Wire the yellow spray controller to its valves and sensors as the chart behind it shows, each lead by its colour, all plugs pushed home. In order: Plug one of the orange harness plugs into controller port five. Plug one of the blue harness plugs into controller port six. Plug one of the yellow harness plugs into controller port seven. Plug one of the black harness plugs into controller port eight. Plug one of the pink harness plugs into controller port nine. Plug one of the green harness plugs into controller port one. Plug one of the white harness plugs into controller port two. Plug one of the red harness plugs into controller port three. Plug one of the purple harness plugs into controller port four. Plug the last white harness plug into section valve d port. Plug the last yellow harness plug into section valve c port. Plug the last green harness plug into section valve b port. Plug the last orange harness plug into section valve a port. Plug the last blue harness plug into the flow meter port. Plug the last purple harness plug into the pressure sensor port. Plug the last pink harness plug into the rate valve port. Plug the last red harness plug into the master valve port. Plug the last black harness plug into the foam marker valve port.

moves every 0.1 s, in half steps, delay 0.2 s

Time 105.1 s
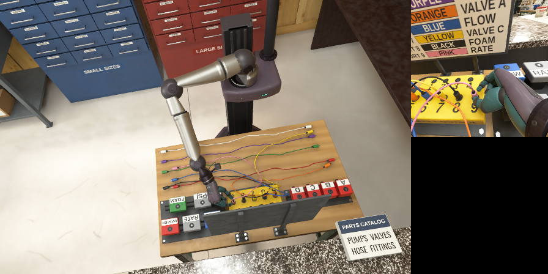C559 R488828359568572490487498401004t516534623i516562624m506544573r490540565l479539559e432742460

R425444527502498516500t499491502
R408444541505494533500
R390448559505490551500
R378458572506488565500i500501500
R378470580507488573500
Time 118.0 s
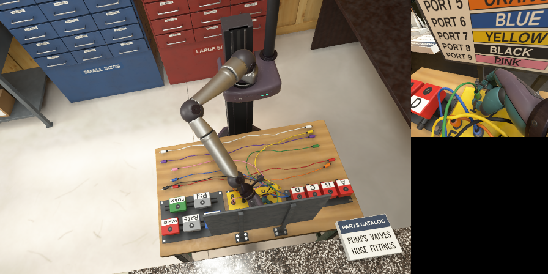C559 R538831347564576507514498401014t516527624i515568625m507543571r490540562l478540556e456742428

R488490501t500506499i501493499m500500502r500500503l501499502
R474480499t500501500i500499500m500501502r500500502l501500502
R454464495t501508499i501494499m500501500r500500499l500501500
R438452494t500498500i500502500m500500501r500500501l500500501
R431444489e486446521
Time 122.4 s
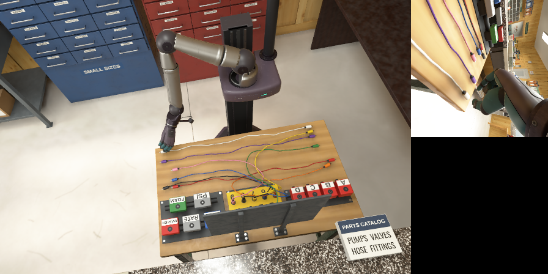C559 R403836437441580492513500401012t514528624i516566625m506544575r490540566l479539560e433710497

R492534501495492526500e482544460
R492546501494486536500e476564455
R496546504494486540500
R500540504495490530500
R502534502
R502526500
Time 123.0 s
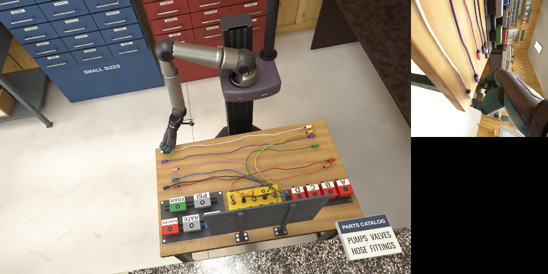C559 R401842437428568485520500402012t514528624i516566625m506544575r490540566l479539560e429720491

R502518500
R502510500
hold
hold
hold
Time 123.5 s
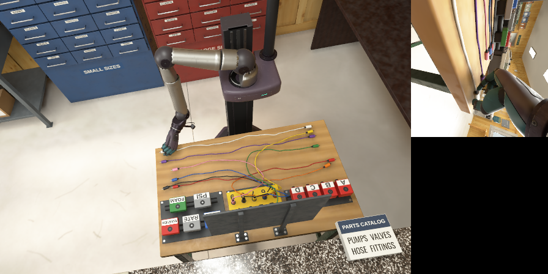C559 R401847437425564484521500402012t514528624i516566625m506544575r490540566l479539560e428725490

Rt501504500i500497500
hold
hold
Rt500503500i500497500
Ri500497500
Rt500503500i500497500
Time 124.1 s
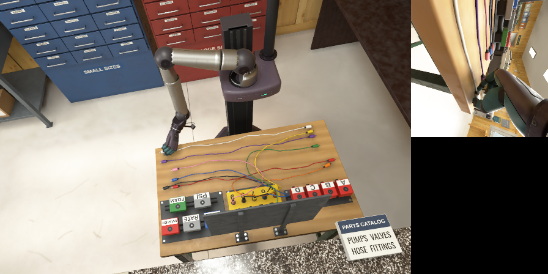C559 R401847437425564484521500402007t515531624i516563625m506544575r490540566l479539560e428725490

Rt500503500i500496500
Rt500501500i500499500
Rt501504498i501495498m500500498r500500498l500500498
Rt501509497i502491497m500500497r500500497l501500497
Ri501491497m500500497
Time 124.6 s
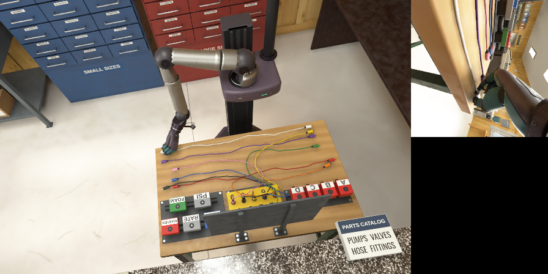C559 R401847437425564484521500402005t515533624i516561625m506544574r490540566l479539560e428725490

Rt500505499i500496499m500500497r500500497l501501497
Rm500500497r500500497
Rm500500497l500500498
Rm500500497r500500497l500500498
hold
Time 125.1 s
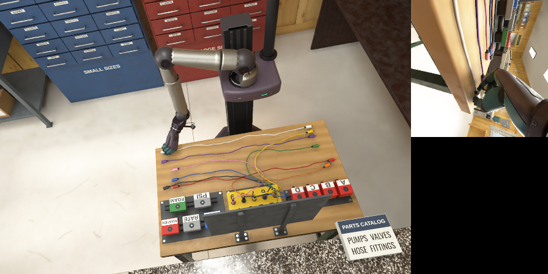C559 R401847437425564484521500402004t515533624i516561625m507544569r490540561l479539555e428725490

Ri501495499m500500497r500501498l500501498
R504484500
R506458499
R519424490r500501499e522428500
R539390476e537396494
R562374462e550382481
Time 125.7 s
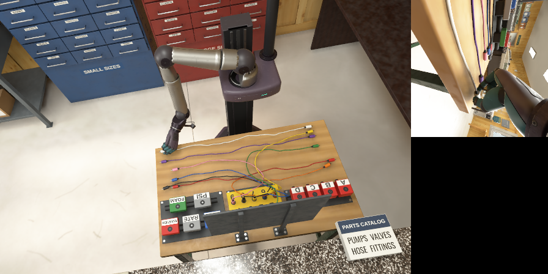C559 R402842437425564484521500402004t515533624i516560625m507544566r490541559l479540553e429720490

R585374448e558380465
R603386438t501506499i501494498e563392450
R614398429t501508498i501493498m500501499r500501499l500501499e566404440
R620410423503500492500t501506498i500494498
R624418420504500480500i500495499m500500499
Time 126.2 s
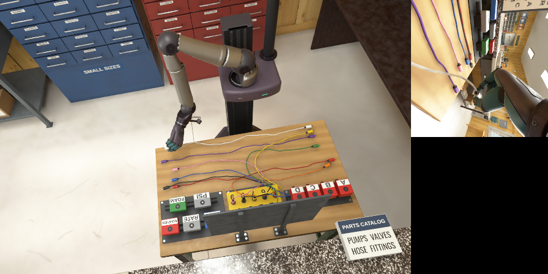C559 R417819427425564484521500402004t515533624i516560625m507544566r490542558l479541553e440698483

R627428416507502467500t501505499
R629434414508502455500
R631442412511502447500l500500501e594422481
R631448410512502441500t501506498i501494498
R630456408512502437500t501508498i501493498l501500500
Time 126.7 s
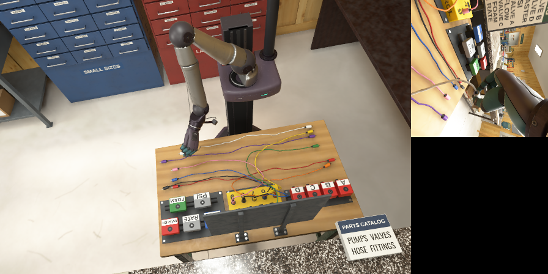C559 R443805410441580488520500402004t515533624i515560626m507544565r490542557l478541552e458680474

R628462406512502435500t501509497i501491497m500500499r499500499
R628468406513504433500t502511497i502490497l500500499
R628476404513504431500t502512496i502489496r500501499l500500499
R628482404511504429500t502513496i502487495m500501499r500501499
R626492404511502427500
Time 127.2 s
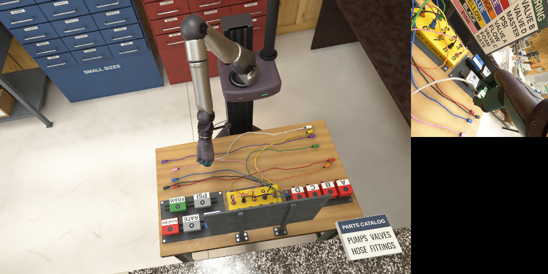C559 R470799391481598497518500402003t515534624i516560625m507544564r490542557l478541552e468674469

R626500404511502429500
R624508402509502431500i502488496
R624520400509502433500
R620530399508504435500
R618544401508504438500
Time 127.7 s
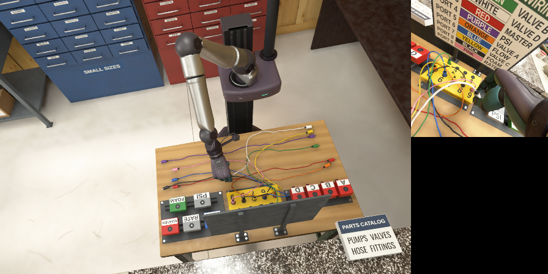C559 R497799372528596504516500401004t515534624i516560625m507545563r490543556l478541551e459688456

R612558401508504442500
R604574406505502450500
R587590412504502460500e499658411
R565594428503502474500
R543588448501502486500
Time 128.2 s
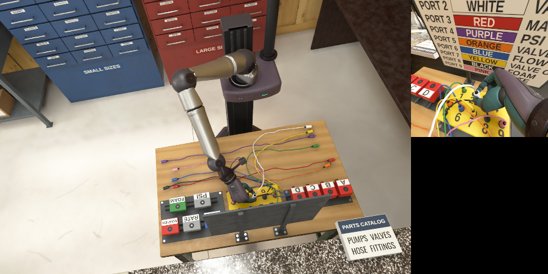C559 R520809352562578509515499401004t515534624i516560625m507545563r490543556l478541551e453716437

R523574468
R510558485
R503540494
Rt501509497i501492497
Rt501505499i501496499
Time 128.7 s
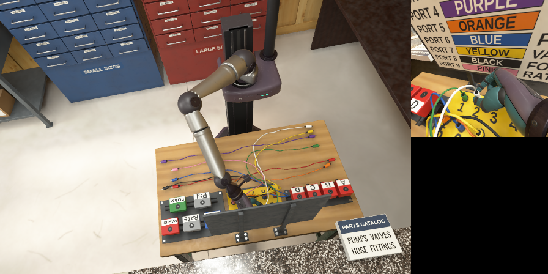C559 R526824344567573509514499401004t515534624i516560625m507545563r490543556l478541551e456733429

Rm500499501r500500501
Rr500499501l500500501
Rm500499502
hold
hold
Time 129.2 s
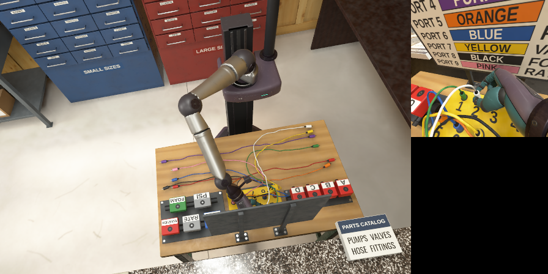C559 R526825344567574509514499401004t515534624i516561625m507544565r490542557l478541552e456734429

R500498504
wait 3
R500498502
hold
R500498502500500498500
R500504504501500492500
R500510504502500484500
R500512504502500484500
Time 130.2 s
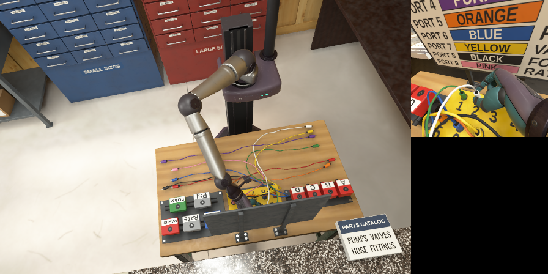C559 R525825344567573509514499401004t515534624i516561625m507544565r490542557l478541552e455734429

R500510502
R500508502
R500508502
R500510502
R502510502
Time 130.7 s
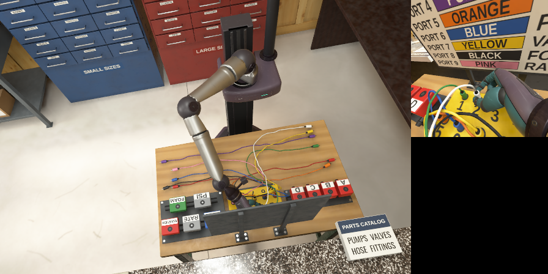C559 R526827345573568510514499401004t515534624i516561625m507544565r490542557l478541552e453740430

R502510504
R502508504
hold
Rt501506498i500493498
Rt501508497i501492497m500500499
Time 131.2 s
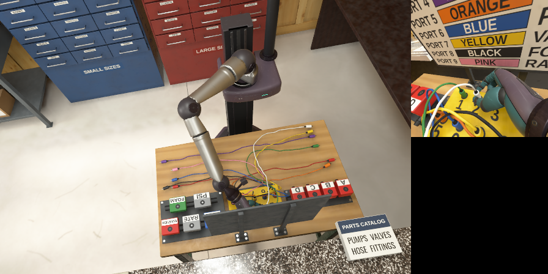C559 R526829345573568509514499401004t516534624i516561625m507544565r490542557l478541552e453742430

Rt501509497i501490497m500501498r500501499l501500499
Rt501510497i502489497
Rt501512496i502488496
R502504504t501520493i503480492
R500508504t503528488i505473487
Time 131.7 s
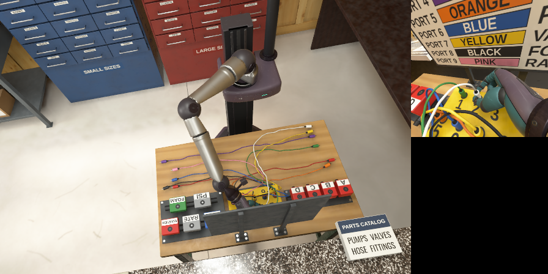C559 R525829345573568509514499401003t516534624i516560625m507545563r490543557l478541551e453742430

R500512504i505473487
R499514506t503528488i506472487
R499516506
R499518506
R499522506
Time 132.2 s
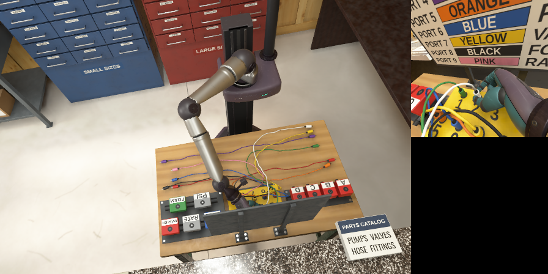C559 R525830345573568509514499401002t517535624i516559625m507545563r490543556l479541551e453743430

R501524506
hold
R503518508t500528487
R501516508
hold
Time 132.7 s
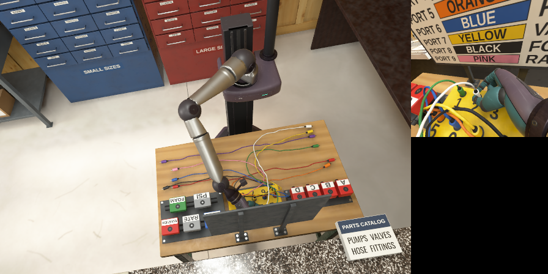C559 R525831345573567509514498401002t518535624i516559625m507545563r490543556l479541551e453744430

hold
hold
hold
R501508506t500514495i503485495
R502500504t500499500i500499500
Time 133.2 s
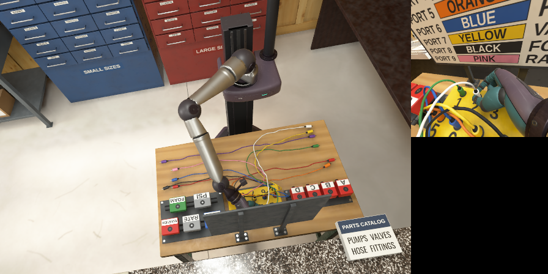C559 R525831345573567509514498401002t518536624i516560625m507545563r490543556l479541551e453745430

R502496504t500498500i500502500
R502494504t500496500i499504500
Rt499494500i499506500m500500502r500499502l500499501
Rt497493500i499506500m500499506r500498504l500499504
Rt498495501i500503500m500499504l500499503
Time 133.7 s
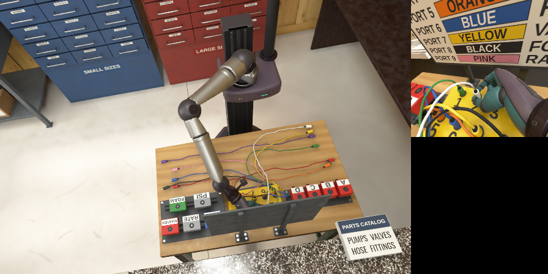C559 R525831345573568509514499401007t518532624i516563625m507545563r490543556l479541551e453743430

Rt498498501m499499507r500497504l501499506
Rt499500500i500499500r500498504
Rm500500505
R494494501t500505499i500497499m500500503r500501504l500500502
R482486498t500509498i501493498m500500501r500501501l500500499
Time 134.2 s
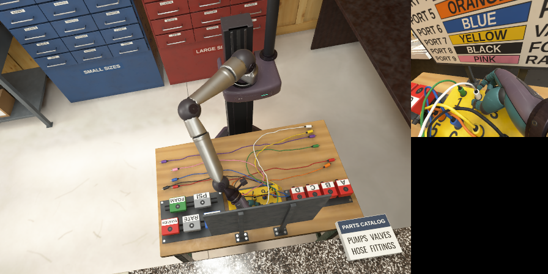C559 R525831345573568510514499401014t516527624i515568625m506544572r490539563l479539558e453743430

R464472496t500503499i500496499m500500501r500501502l500500501
R446456495t500508498i501491498m500500498r500501499l500500499
R448442501498502502500t501512496i502486496m500500497r500500497l500500497
R465434513500506502500t499495501i499505501m500500501r500500501l500500501
R501436532499518508500i498509503
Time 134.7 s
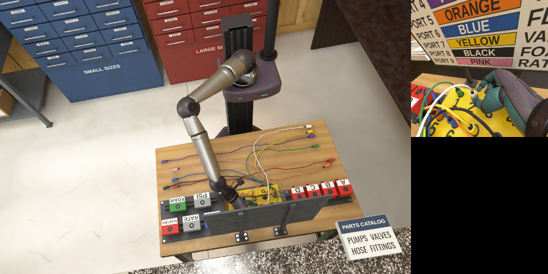C559 R520826344573568509514499401002t516535622i516559623m506543572r490540565l479539559e452738432

R541448552500536516500r500500502l500500502
R572460569502552524500r500500501l500500501
R587472577503564530500t500498501i500501500e488474521
R591478577507570535500e530462479
R591482571509576535500e581450434
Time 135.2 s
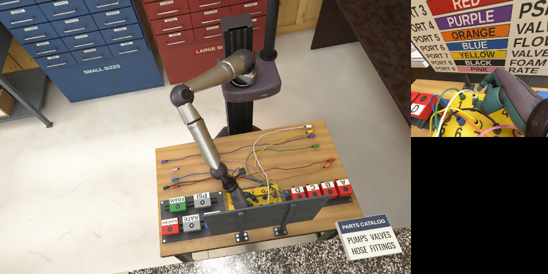C559 R523816351567574495494499400011t515528624i515565626m506544574r490540566l478539560e446728440

R594486568513580535500e626450400
R594492566517582534500
R592494563521582534500
R588498561525582533500
R587498557529582531500e679520413
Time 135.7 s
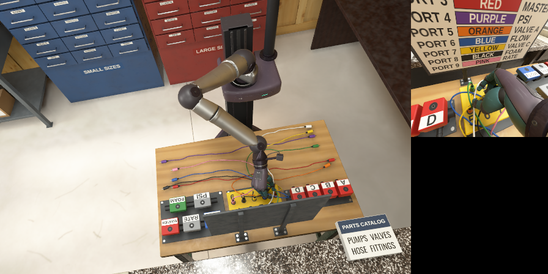C559 R540814363540588474444500417012t515528624i515566625m506544574r490540566l478539560e468720424

R587500555534582525500e670540430
R585502553536584522500e660554445
R583506550539584516500e655550461
R581506550539584512500e653532477
R580508548539582508500e645512492
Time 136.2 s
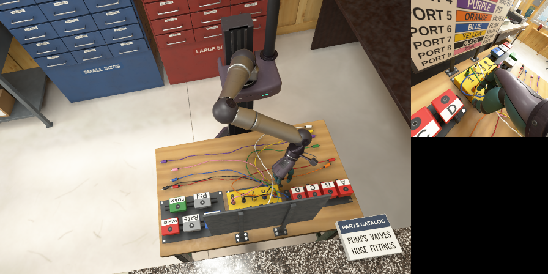C559 R555814374509597480408500460012t515528624i515566625m506544574r490540566l478539560e500726410

R580508546540582502500e627520498
R578508544538582498500
R576510542539584492500
R572512543537584488500
R570514545538582484500
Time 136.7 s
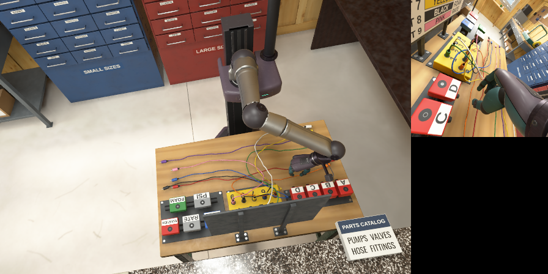C559 R571816384500600505401500516012t515528624i515566625m506544574r490540566l478539560e523732408

R570516547534582479500
R572518549533582475500
R573520553529582473500
R577524556525582468500
R582530562521582466500
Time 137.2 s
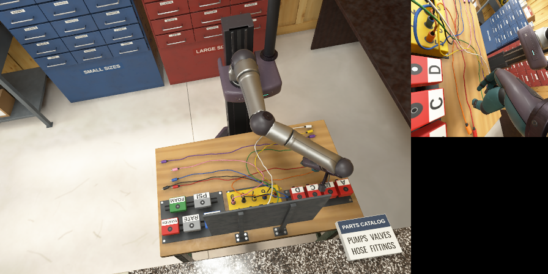C559 R586819394521595523425500567012t515528624i515566625m506544574r490540566l478539560e525745408

R588534567518582464500
R593542571515574467500
R595550572511564471500
R582558560506544478500
R560560544
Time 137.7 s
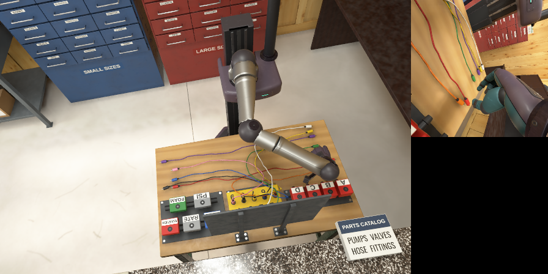C559 R605826406551584516470500596012t515528624i515566625m506544574r490540566l478539560e512757408

R534548525
hold
hold
R500502502
hold
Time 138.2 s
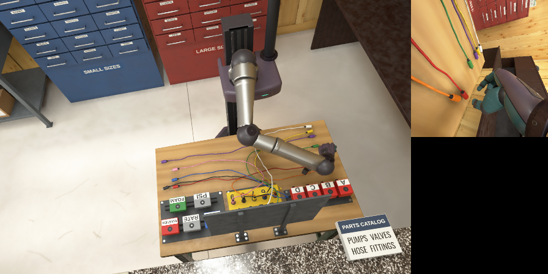C559 R615835413559580509485500599012t515528624i515566625m506544574r490540566l478539560e513764409

hold
R501516506501496486500
R503534510505492474500
R503548512508490465500
R501548510508490463500
R499538506505492472500
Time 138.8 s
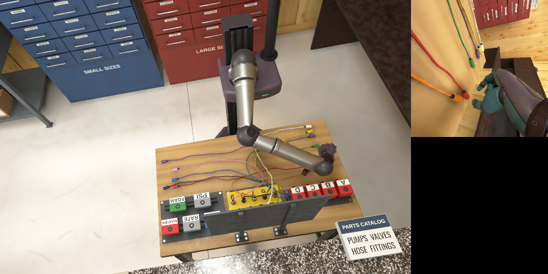C559 R616838414565575512482500598012t515528624i515566625m506544574r490540566l478539560e512771411

R498526504
R497514506
R497510510
R497510514
R497510514
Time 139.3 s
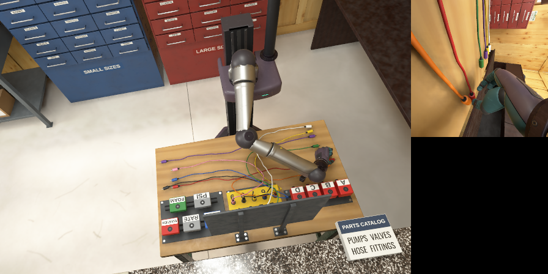C559 R617844415575564517478500598012t515528624i515566625m506544574r490540566l478539560e511778413

R497512512
R497512508t503502500
Rt502501500
R498502502t501501500
hold
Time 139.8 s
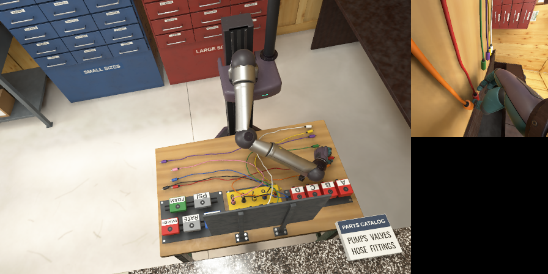C559 R617847417575564516478500598012t514528624i515566625m506544574r490540566l478539560e511779414

hold
hold
Rt502499500
hold
Rt501505500i500495500
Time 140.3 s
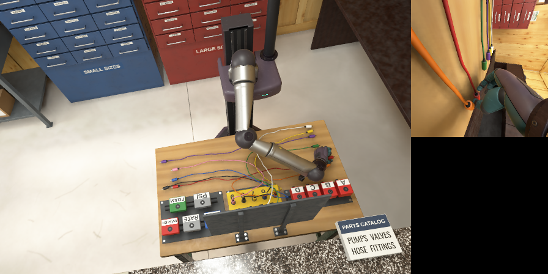C559 R617847417575564516478500598011t514529624i515566625m506544574r490540566l478539560e511779414

hold
Ri500495500
Rt501504500i501494500
Rt501500500i501494500
Rt501503499i501495498
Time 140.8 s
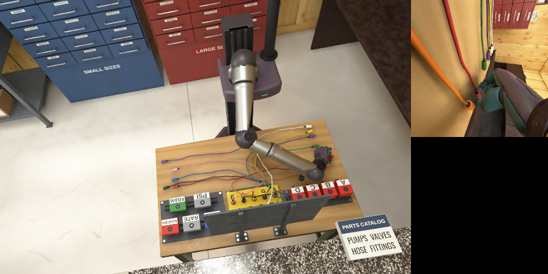C559 R617847417575564517478500598005t514533624i515562626m506543574r490540566l478539560e511779414

Rt501509497i501491496m500500498r500500498l501500498
Rt501515495i502487494m500500497r500500497
Ri502486495m500500497l501500497
Rm500500497r500500497
Rm500500497r500500497l501500497
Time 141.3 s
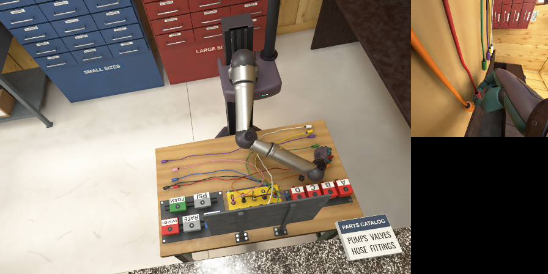C559 R617847417575564517478500598003t515534624i516560625m507544572r490540564l479539558e511780414

Rt502513496m500500497
Rm500500497r500500497l500500498
Rm500500497l500500498
R498494500m500500497r499500497l500500498
R494470499
